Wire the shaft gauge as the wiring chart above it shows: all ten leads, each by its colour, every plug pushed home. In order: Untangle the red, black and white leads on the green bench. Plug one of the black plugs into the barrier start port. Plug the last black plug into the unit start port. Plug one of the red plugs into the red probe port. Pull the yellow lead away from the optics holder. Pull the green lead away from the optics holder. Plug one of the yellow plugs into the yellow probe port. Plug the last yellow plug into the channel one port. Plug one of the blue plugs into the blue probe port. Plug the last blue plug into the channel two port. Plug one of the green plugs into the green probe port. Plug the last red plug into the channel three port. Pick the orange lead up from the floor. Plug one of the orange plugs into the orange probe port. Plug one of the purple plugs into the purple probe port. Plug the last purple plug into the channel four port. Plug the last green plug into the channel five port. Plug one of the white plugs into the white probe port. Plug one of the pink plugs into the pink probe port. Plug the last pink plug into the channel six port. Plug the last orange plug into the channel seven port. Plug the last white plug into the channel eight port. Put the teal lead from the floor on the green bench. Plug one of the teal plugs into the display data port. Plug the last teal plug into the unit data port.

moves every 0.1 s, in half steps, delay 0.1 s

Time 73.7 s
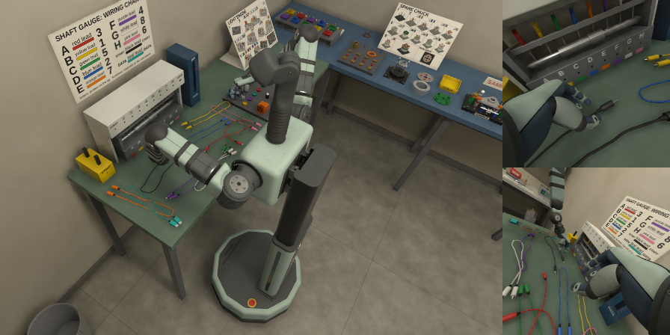C552 R505750547474591467409466478014t513521605i513558605m506536562r492534555e568665539 L425801500527585544585500448013t512479605i513442605m505464562r492466555e445701432

hold
L501498496
hold
Lt500503501i500496501
Lt500513502i499485502
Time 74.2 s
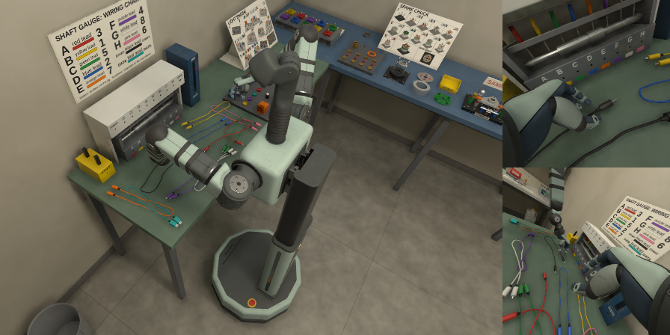C552 R505750547474591467409466478014t513521605i513558605m506536562r492534555e568665539 L425802500527585545586500448015t512480605i513441606m505464562r492466555e445701432

Lt500523500i500476500
Lt500526498i500475497
Lt501519497
Lt500510498
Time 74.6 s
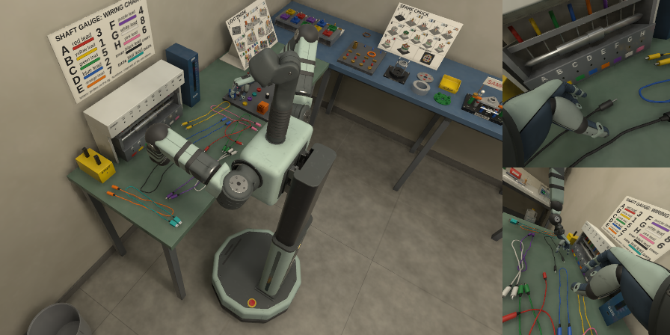C552 R505750547474591467409466478014t513521605i513558605m506536562r492534555e568665539 L425802500527585545586500448055t513506604i512413604m505464562r492466555e445701432

Lt500504499
hold
Lt500499500i500506501
Lt500496501i500510499
Lt500493501i500511494
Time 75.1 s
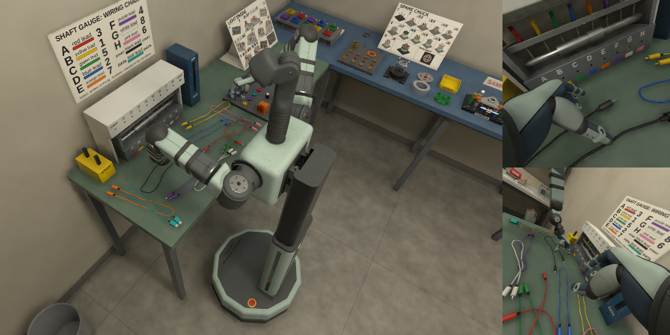C552 R505750547474591467409466478014t513521605i513558605m506536562r492534555e568665539 L425802500527585545586500448057t513509604i512415605m505464562r492466555e445701432

Lt500491497i500510490
Lt500489492i500509489
Lt500489488i501509493
Lt500490489i501509496
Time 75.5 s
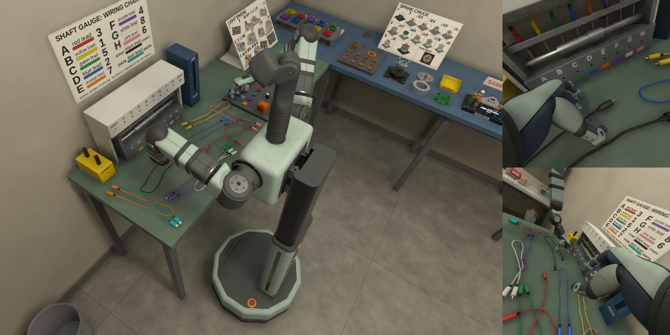C552 R505750547474591467409466478014t513521605i513558605m506536562r492534555e568665539 L425802500527585545586500448034t513495597i513432593m505464562r492466555e445701432

Lt500490493i501510499
Lt501490497i501505500
Lt501494499i501505500
Li500502500
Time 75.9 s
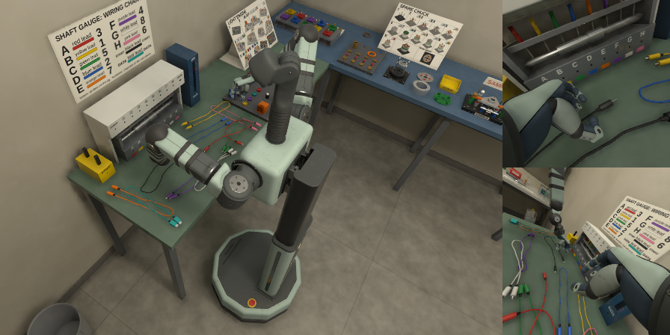C552 R505750547474591467409466478014t513521605i513558605m506536562r492534555e568665539 L425802500527585545586500448020t513484591i514440592m505464562r492466555e445701432

hold
Lt500498500
Lt500497500
Lt500498499i501504499m500500499
Lt500499500i500501500m499500500
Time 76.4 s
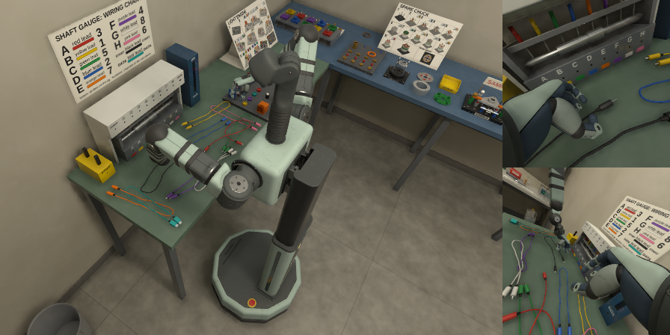C552 R505750547474591467409466478014t513521605i513558605m506536562r492534555e568665539 L425802500527585545586500448015t514481591i514442592m505464562r492466555e445701432

Lt500499500i500502500m499500500
Li499498500m500500501
hold
Li500499500
L502500498
L504508511
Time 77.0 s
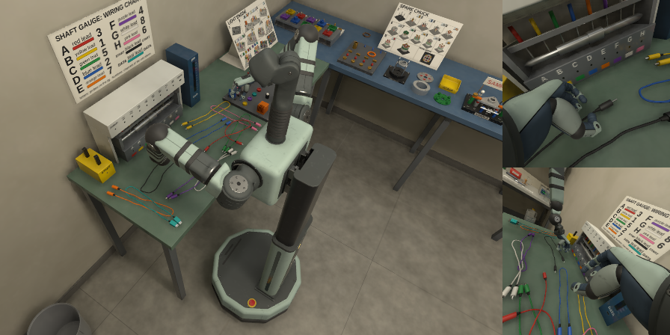C552 R505750547474591467409466478014t513521605i513558605m506536562r492534555e568665539 L425802500527585545586500448013t514479590i514442591m505464563r492466555e445701432

L506516524498498502500
L507522528
L509524526498498502500
L507526518500498502500
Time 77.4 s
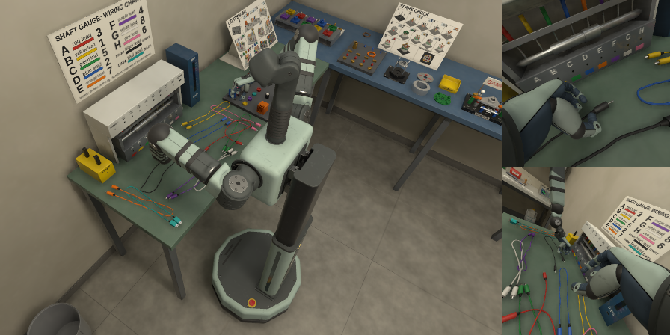C552 R505750547474591467409466478014t513521605i513558605m506536562r492534555e568665539 L426805505526586544586500449013t514479590i514442591m505464563r492466555e447706437

L505524507
L502522500
L500516498
hold
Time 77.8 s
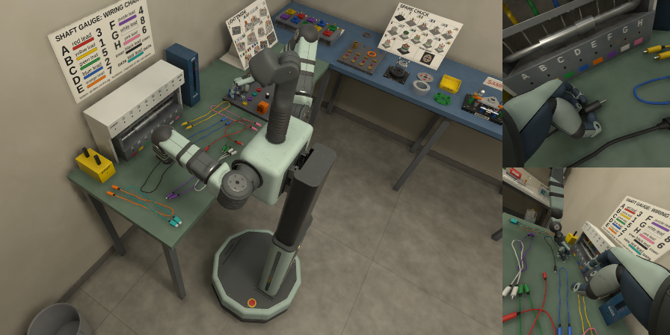C552 R505750547474591467409466478014t513521605i513558605m506536562r492534555e568665539 L426810507525586544586500450013t514479590i514442591m505464563r492466555e447709438

hold
L500502498
hold
Lt500500501
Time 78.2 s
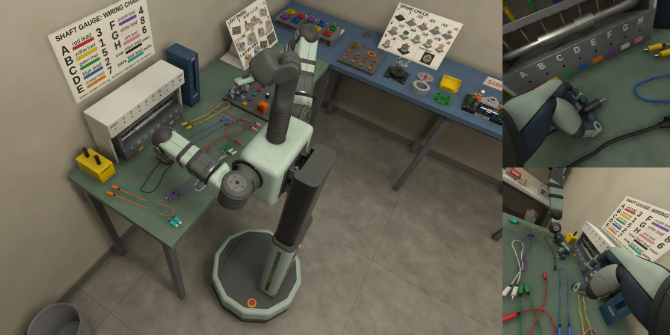C552 R505750547474591467409466478014t513521605i513558605m506536562r492534555e568665539 L426811507525586544586500450013t514479590i514443591m505464563r492466555e447710438

hold
L502500498t500497501i500503501
L502498498t500495500i500504500
L502496498i500505500
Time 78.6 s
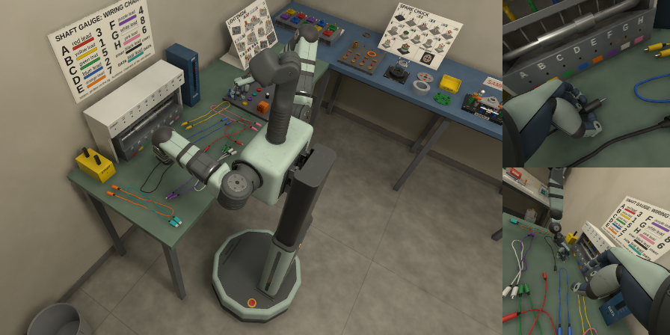C552 R505750547474591467409466478014t513521605i513558605m506536562r492534555e567665539 L426811507525586544586500450011t515478591i514444592m505464563r492466555e447710438

Li501505500
Lt500498500i501505500
Lt500498500i501505500
Lt500501500i500501500
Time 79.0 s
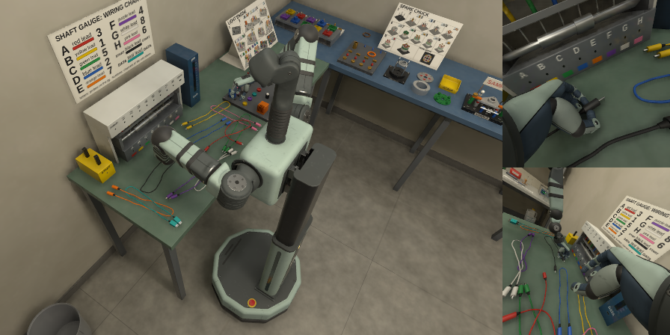C552 R505750547474591467409466478014t513521605i513558605m506536562r492534555e568665539 L426810507525586544586500450005t515474591i515450592m505464563r492466555e447710438

Lt500498498i500503498m500500499r500500499
L500492498t501494497i501507496m500500497r500500498
L500482498t501491496i502509495r500500497
L500468498m500500497
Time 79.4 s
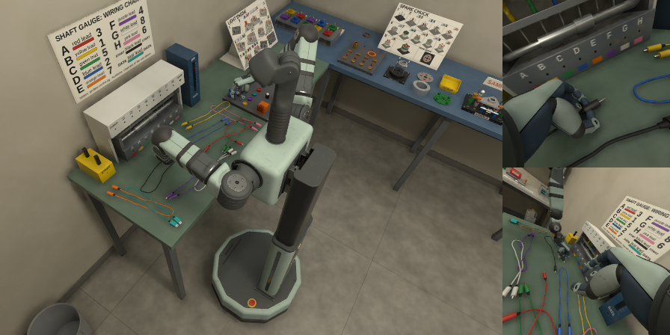C552 R505750547474591467409466478014t513521605i513558605m506536562r492534555e568665539 L426810507525586544586500450003t515474590i515451591m505464562r492466554e447709438

L501458496t501490496i501509496m500500497r500500498
L501462496r500500498
L501480496m500500497r500500498
L500494498i502510495r500500498
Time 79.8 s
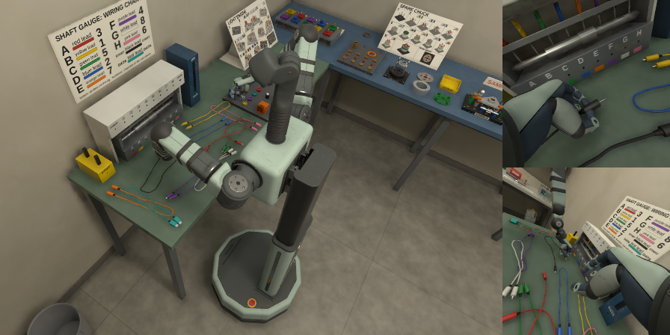C552 R505750547474591467409466478014t513521605i513558605m506536562r492534555e568665539 L426803507525586544587500450002t514473590i515452591m505463558r492466552e448703437

hold
Lt502490496m500500498r500499498
hold
hold
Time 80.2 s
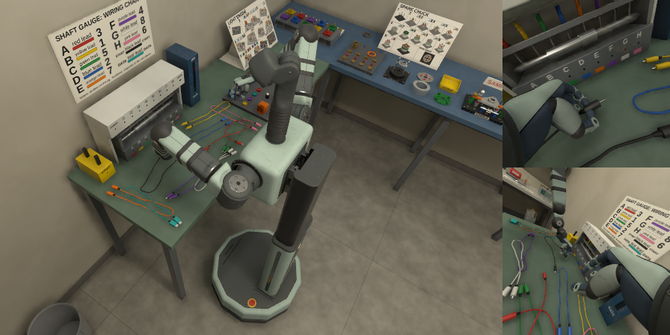C552 R505750547474591467409466478014t513521605i513558605m506536562r492534555e568665539 L426802507525586544587500450002t514473590i515452592m505463555r492466549e448703437

L502498498m500499498r500499499
hold
hold
L500498498r500499499
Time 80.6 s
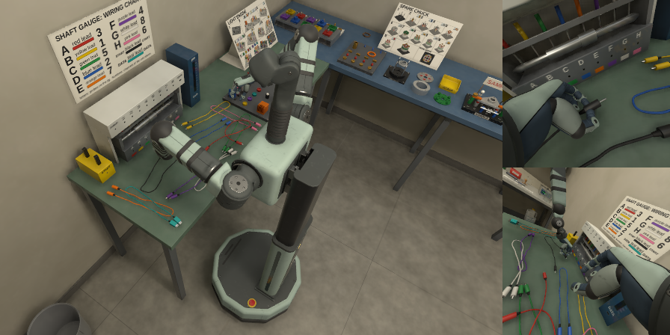C552 R505750547474591467409466478014t513521605i513558605m506536562r492534555e568665539 L426802507525586544586500450003t515473590i515452592m505462553r492464547e448703437

hold
L499498496500498500500t501488494i502511493
L491496482498492498500t502486493i503513492
L479496463497484495500t502485492i502514491
L464496444497476493500t503484492i502515491
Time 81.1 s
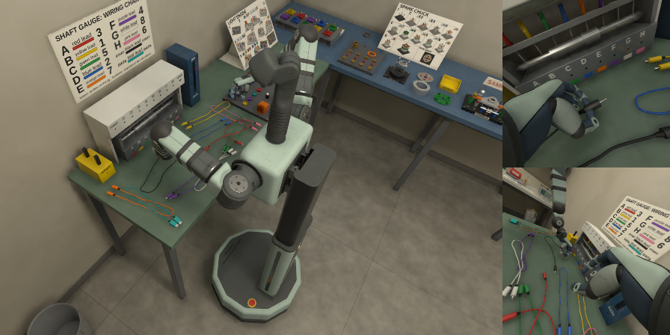C552 R505750547474591467409466478014t513521605i513558605m506536562r492534555e568665539 L424802504524587544589498455002t514473590i516452592m505462553r492464547e447701436

L457496430496468491500t502484492
L450494423496464489500
L448494421496462489500
L448496421498462489500
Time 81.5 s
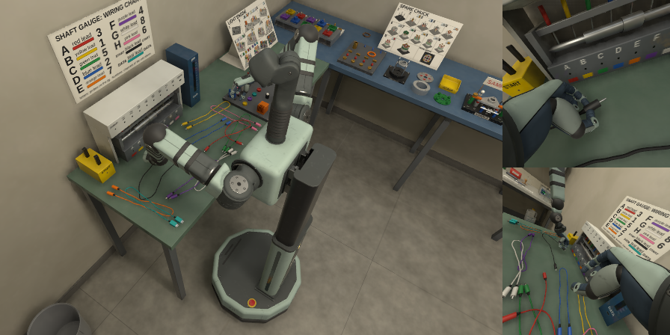C552 R505750547474591467409466478014t513521605i513558605m506536562r492534555e568665539 L414801489519586547597490478002t514473590i515452592m505462553r492464547e443698428

L450496421498464489500
L450496421498464487500
L448494421498462487500
L450496423500462488500
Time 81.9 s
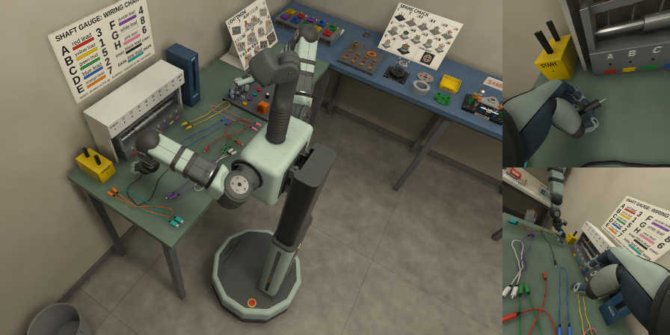C552 R505750547474591467409466478014t513521605i513558605m506536562r492534555e568665539 L404801473514585551598482505002t514473590i515452592m505462553r492464547e440695418

L455496428502462488500
L464496442502462490500
L476496459502464490500
L485498473504464489500
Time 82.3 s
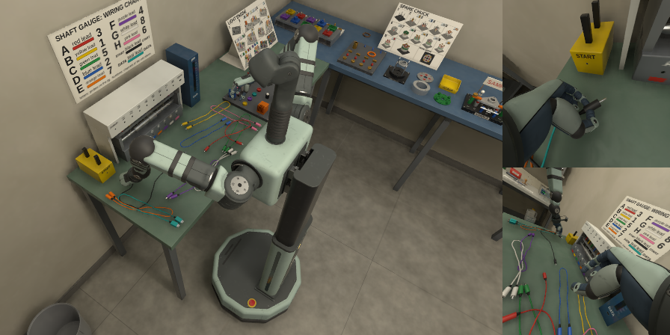C552 R505750546474591467409466478014t513521605i513558605m506536562r492534555e568665539 L396800461506583555592473530002t514473590i515452592m505462553r492464547e438695412

L490498480504462489500
L493498482504462491500
L495498485506462491500
L493498484506462491500
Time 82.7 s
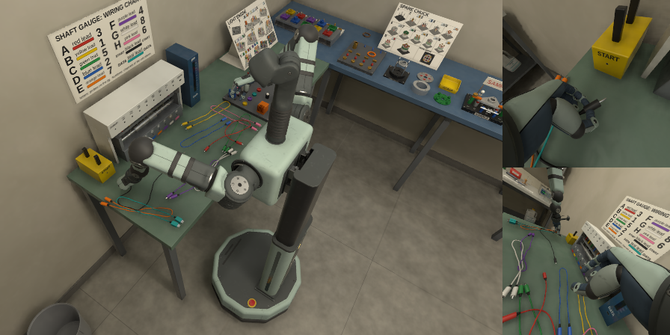C552 R505750547474591467409466478014t513521605i513558605m506536562r492534555e568665539 L393800458497581559578465552002t514473590i515452592m505462553r492464547e438695411

L493498484508464491500
L495500485508464491500
L495500485508464491500
L490500490507466493500
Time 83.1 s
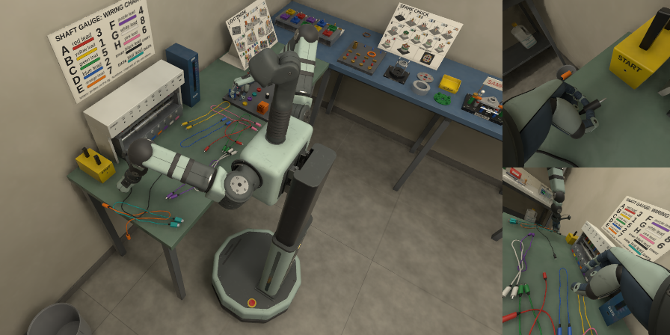C552 R505750547474591467409466478014t513521605i513558605m506536562r492534555e568665539 L392800456488579561562458567002t514473590i515452592m505462553r492464547e437696411

L482502497507472495500
L472504507505482497500
L464506517502490498500
L464508519
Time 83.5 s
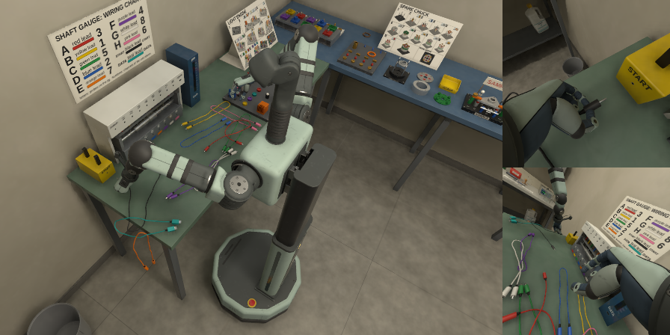C552 R505750547474591467409466478014t513521605i513558605m506536562r492534555e568665539 L387800456480576561548453574002t514473590i515452592m505462553r492464547e437699412

L470506517502498500500
L484502509
hold
hold
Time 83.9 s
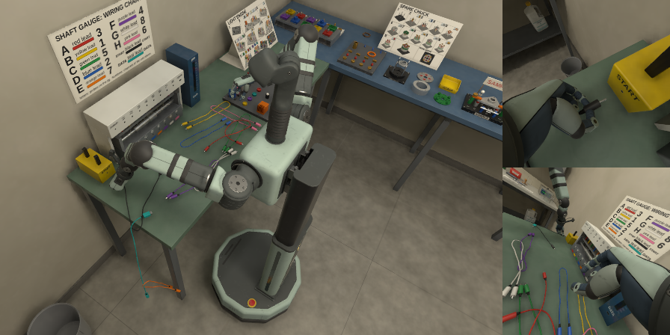C552 R505750547474591467409466478014t513521605i513558605m506536562r492534555e568665539 L381802459479576561547453575002t514473590i515452592m505462553r492464547e437703415

hold
hold
hold
hold
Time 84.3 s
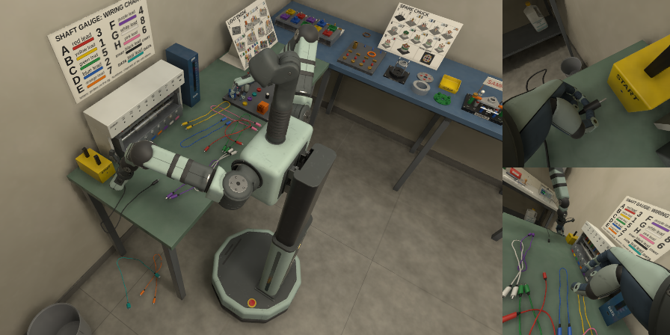C552 R505750547474591467409466478014t513521605i513558605m506536562r492534555e568665539 L382802459479576562547453575002t514473590i515452592m505462553r492464547e437703415

hold
hold
hold
hold
L481500513495500493500
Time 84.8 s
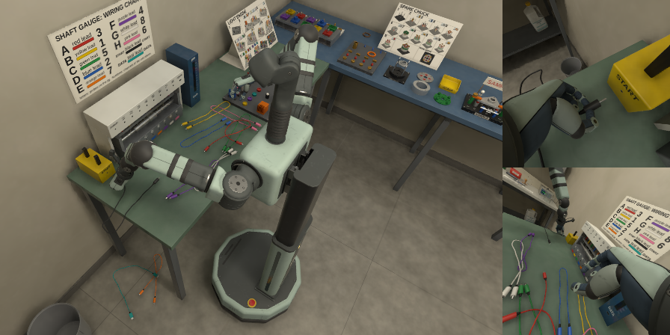C552 R505750547474591467409466478014t513521605i513558605m506536562r492534555e568665539 L382802459479576562547453575002t514473590i515452592m505462553r492464547e437703415

L462502525492498488500
L467502524
L483500513498500498500
L491498504
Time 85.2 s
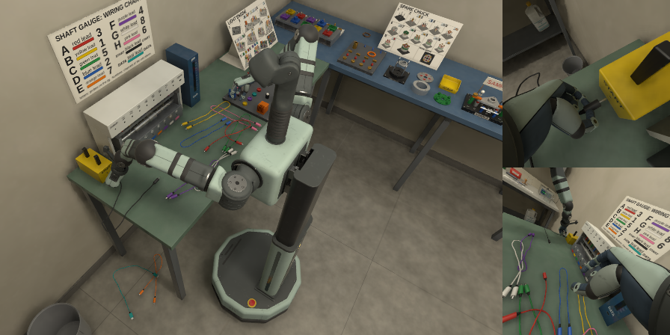C552 R505750547474591467409466478014t513521605i513558605m506536562r492534555e568665539 L376802463483579559544453577002t514473590i515452592m505462553r492464547e438709421

L493498503
L496498499
Lt503484492i503515490
hold
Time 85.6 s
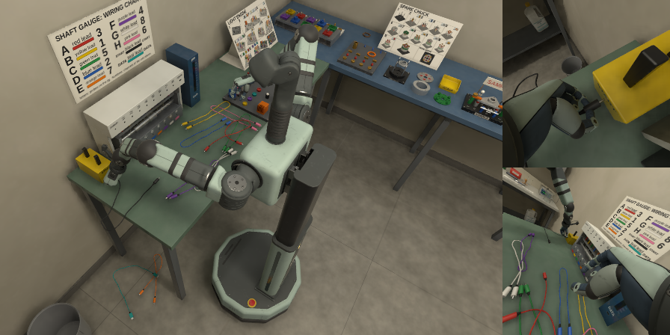C552 R505750546474591467409466478014t513521605i513558605m506536562r492534555e568665539 L375802464483579559544453576002t514473590i515452592m505462553r492464547e438710423

hold
hold
L495498503t504483491i503516489
L491496506i503516488
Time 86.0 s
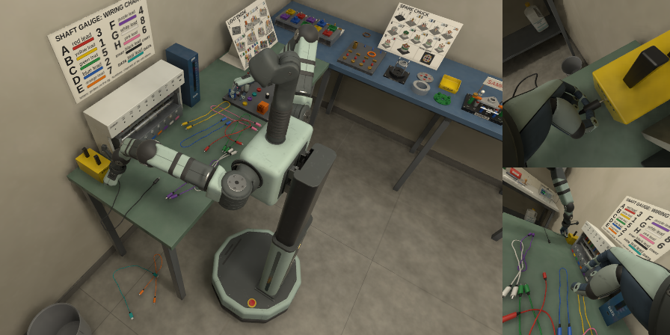C552 R505750547474591467409466478014t513521605i513558605m506536562r492534555e568665539 L374802464483579559544453576002t514472590i516452592m505462553r492464547e439711423

L488496510
L487496512
L485494513
L485494513
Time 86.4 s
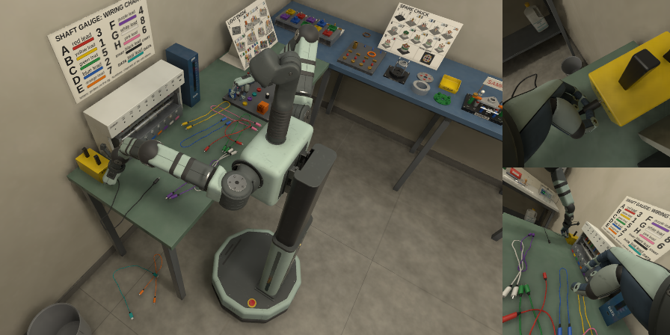C552 R505750546474591467409466478014t513521605i513558605m506536562r492534555e568665539 L373802465483579558544453577002t514472590i515452592m505462553r492464547e439712424

hold
hold
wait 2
L495496505
L495496503
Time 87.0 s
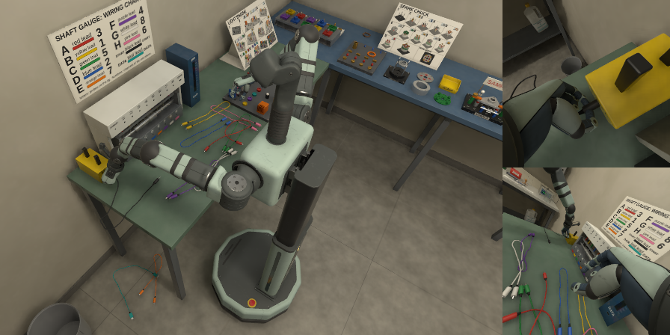C552 R505750546474591467409466478014t513521605i513558605m506536562r492534555e567666540 L372802466483579558544453577002t514472590i515452592m505462553r492464547e439714425

L496498501
L498498500
hold
hold
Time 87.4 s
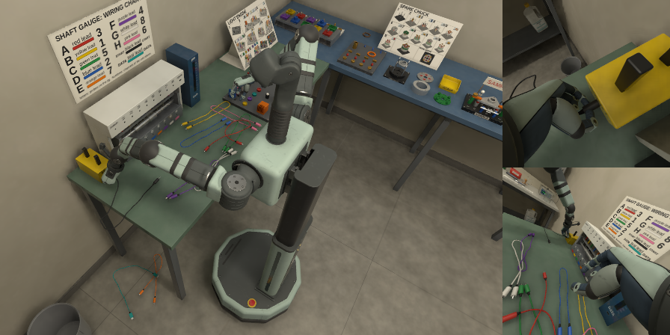C552 R505750547474591467409466478014t513521605i513558605m506536562r492534555e567666540 L372802466483579559544453576002t514472590i515452592m505462553r492464547e439713425

hold
Lt503491496i502509495
L498498502500500500500t500500499i500501500
Lt500501500i499500500
Li499499500
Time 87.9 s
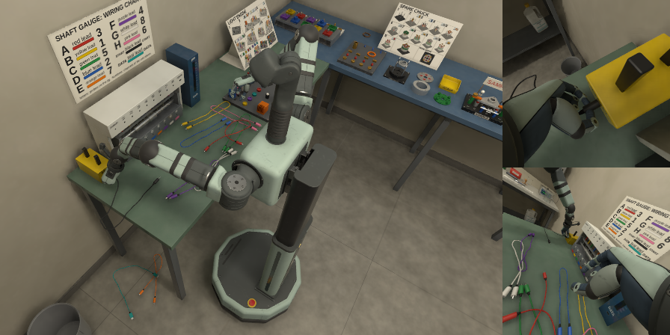C552 R505750547474591467409466478014t513521605i513558605m506536562r492534555e568665539 L372802466483579559544453577004t514473590i515451592m505462553r492464547e439713425

L500500500t500501500
Lt500502500i500499499
Lt500506501i500495499
Lt500508501i499491499m500501504r500501504
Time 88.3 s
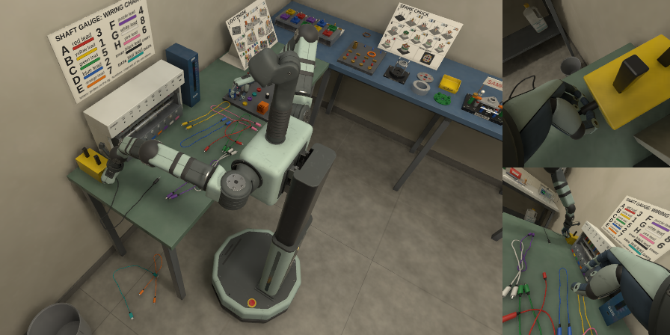C552 R505750547474591467409466478014t513521605i513558605m506536562r492534555e568665539 L371802466483579559544453576006t514475590i515449592m505462553r492464547e439713425

Lt500505500m500500505r500502505
Lt500501500i499496500m500500505r500502506
Lt500498500m500500505r500501504
Li500501500m500500504r500500503
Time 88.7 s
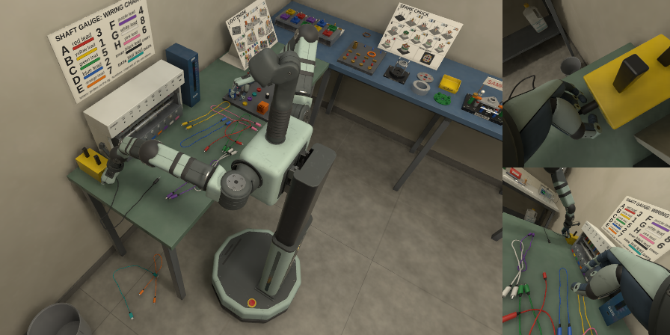C552 R505750547474591467409466478014t513521605i513558605m506536562r492534555e568665539 L372802466483579559544453576015t514480591i514441591m505463559r492466553e439713425

Lm500500503r500500502
Lm500500502
hold
L503494494
L504488489
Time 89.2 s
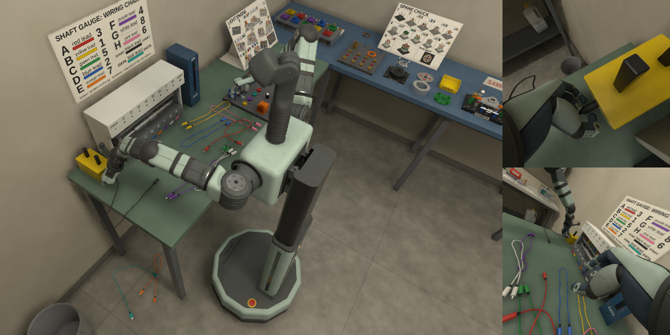C552 R505750547474591467409466478014t513521605i513558605m506536562r492534555e568665539 L372802466483579559544453576013t514479591i514442591m505463562r492466555e439713425

L510480482
L518474473
L531474465500502500500
L547478460500504498500
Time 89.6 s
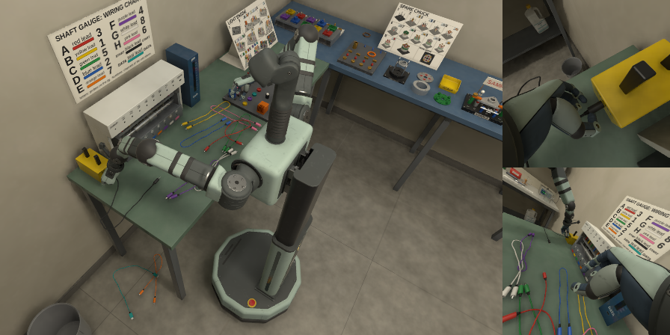C552 R505750547474591467409466478014t513521605i513558605m506536562r492534555e568665539 L374798463483579559544453577013t514479591i514442591m505463562r492466555e438705419

L551482459501510496500
L543486457501520496500
L534490460501530494500
L528494463500536492500
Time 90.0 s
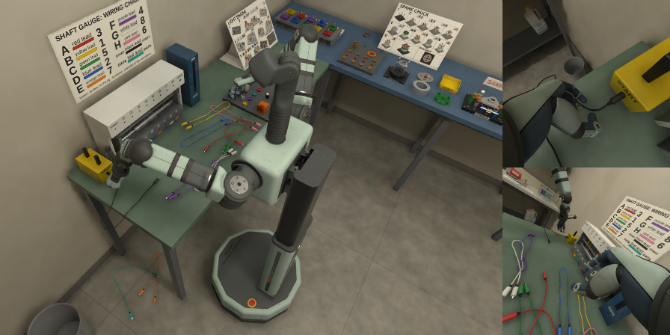C552 R505750547474591467409466478014t513521605i513558605m506536562r492534555e568665539 L383795456488579560549452573013t514479591i514442591m505463562r492466555e437697411

L523496464500538490500
L523496464500540490500
L523494464500540490500
L523494464498538489500
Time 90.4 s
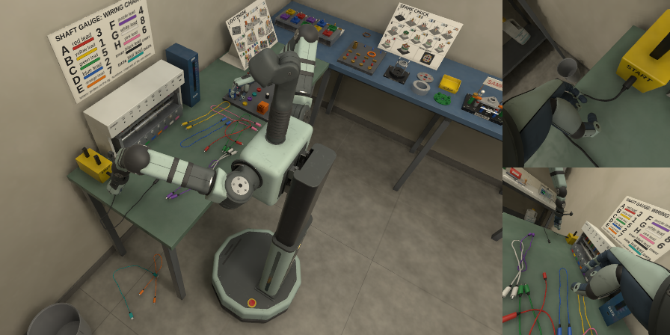C552 R505750547474591467409466478014t513521605i513558605m506536562r492534555e568665539 L389794449509579560564449558013t514479591i514442591m505463562r492466555e437693401

L524494462498538491500
L524492460498538491500
L523490445498538491500
L522484429498538491500
